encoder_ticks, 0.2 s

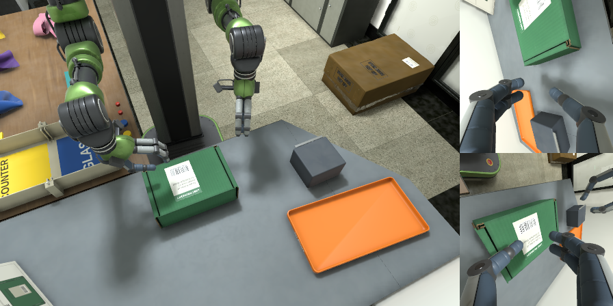R joints -2 11 93 3 -104 -83, 543 -108 160, 6 68 -73, 5 73 68, 41, tips 0 -30 146, 12 28 146, -12 28 146. L joints -7 -6 113 1 -103 -15, 517 142 162, 65 -26 -72, -67 27 -70, 40, tips 0 29 145, 12 -28 147, -12 -28 146. Torso joints 792. Base. Camera 992 -57 821, -52 18 -84, 32 95 0
2030,2178,3105,2081,869,1099,41,0,-30,146,12,28,146,-12,28,146,1970,1985,3331,2059,874,1881,40,0,29,145,12,-28,147,-12,-28,146,792,0,0,2048

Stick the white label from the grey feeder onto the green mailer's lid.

2123,2191,3107,2090,851,1067,40,0,-29,146,12,29,146,-12,28,146,1969,1985,3331,2059,874,1881,40,0,30,145,12,-28,147,-12,-28,146,792,0,0,2048
